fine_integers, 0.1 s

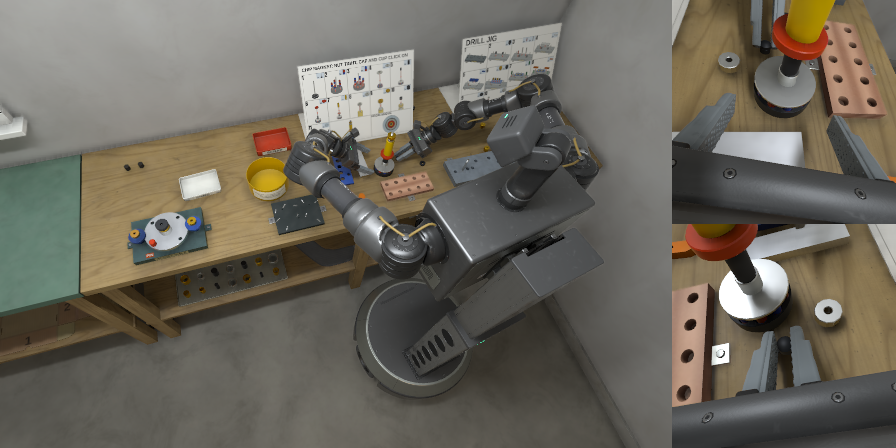R 556 -106 29, 13 76 -64, 99 -16 1, 14. L 567 30 58, -29 -77 -57, -94 35 0, 92. Base. Camera -180 593 1244, 41 -24 -88, -44 -90 4
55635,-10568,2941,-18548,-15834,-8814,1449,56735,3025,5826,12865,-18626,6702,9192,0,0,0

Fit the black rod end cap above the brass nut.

55441,-10341,7054,-18547,-15847,-8802,30,56704,3025,5854,12863,-18630,6707,9192,-3,0,1
